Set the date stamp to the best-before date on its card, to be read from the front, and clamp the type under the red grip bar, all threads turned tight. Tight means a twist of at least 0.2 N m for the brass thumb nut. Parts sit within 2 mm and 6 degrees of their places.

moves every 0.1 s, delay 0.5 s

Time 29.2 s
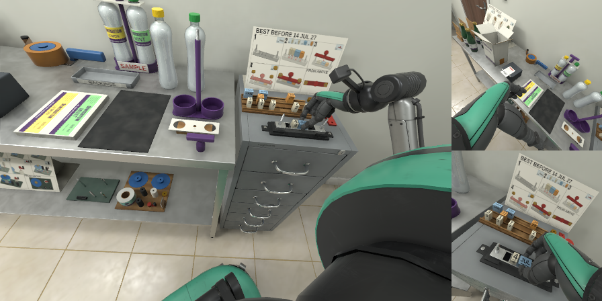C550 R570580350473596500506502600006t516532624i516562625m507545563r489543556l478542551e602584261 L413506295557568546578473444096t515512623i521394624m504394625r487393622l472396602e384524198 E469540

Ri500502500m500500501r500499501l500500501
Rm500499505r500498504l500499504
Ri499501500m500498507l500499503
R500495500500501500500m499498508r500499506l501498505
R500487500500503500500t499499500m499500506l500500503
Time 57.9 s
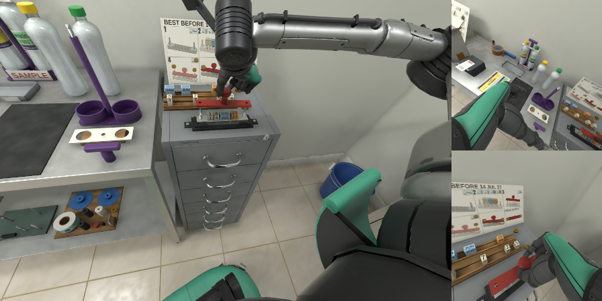C550 R505559351474593527566496575014t516525624i516564626m507545562r490543556l478542551e586513313 L409505292557568547579473445096t515512623i521394624m504394625r487393622l472396602e381523195 E469540

R500505500
R500505500
R500505499
R500505499
R500505500
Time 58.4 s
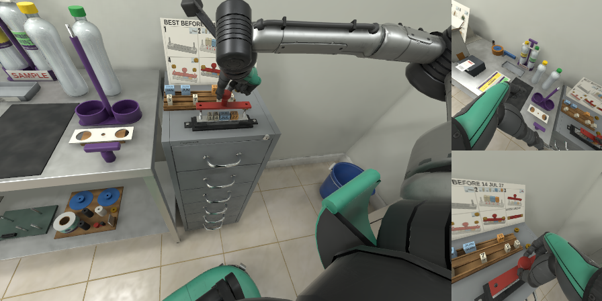C550 R505562351475593527564495577014t516525624i516564626m507545562r490543556l478542551e586514313 L409505292557568547579473445096t515512623i521394624m504394625r487393622l472396602e381523195 E469540

R500505500
R501505500
R501505499
R500505500
R500505500
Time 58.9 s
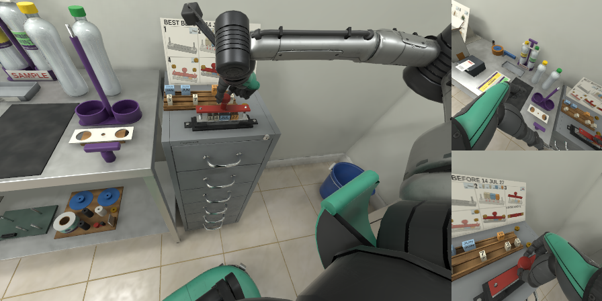C550 R505564351475593527564495577014t516525624i516564626m507545562r490543556l478542551e586515313 L409505292557568547579473445096t515512623i521394624m504394625r487393622l472396602e381523195 E469540

R500505500
R500503499
hold
R500500500
hold
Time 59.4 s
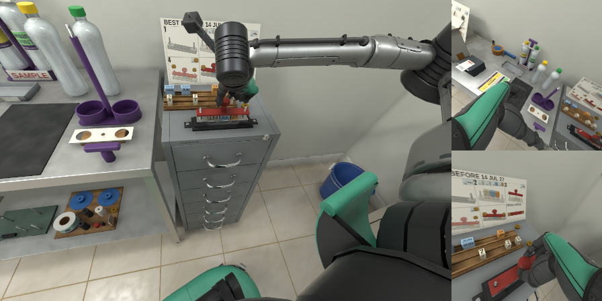C550 R505567351475593527564495577014t516525624i516564626m507545562r490543556l478542551e586516313 L409505292557568547579473445096t515512623i521394624m504394625r487393622l472396602e381523195 E469540

hold
hold
hold
hold
Rt501510498i500491498
